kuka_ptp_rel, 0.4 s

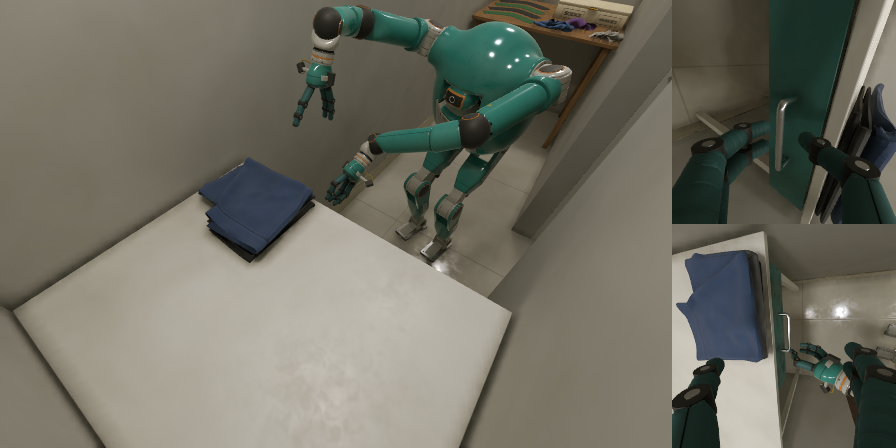R joints 129 45 -76 51 -87 88 22, 709 -130 1010, 28 6 -96, -93 -23 -28, 126, tips 0 -75 146, 12 73 146, -12 74 146. L joints 111 23 -100 71 -150 62 112, 713 -36 756, 82 2 -57, 56 15 82, 30, tips 0 24 145, 12 -23 147, -12 -23 147. Torso joints 367. Base. Camera 1181 544 1490, -42 -50 -76, -78 63 2

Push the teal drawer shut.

R: PTP_REL {A1 0.15, A2 0.02, A3 0.02, A4 -0.04, A5 0.01, A6 0.09, A7 -0.02}
R: GRIP(125.7)
L: PTP_REL {A1 2.37, A2 2.05, A3 -0.23, A4 5.93, A5 3.19, A6 3.77, A7 0.59}
L: GRIP(30.6)
SET_torso({t1 -0.8})
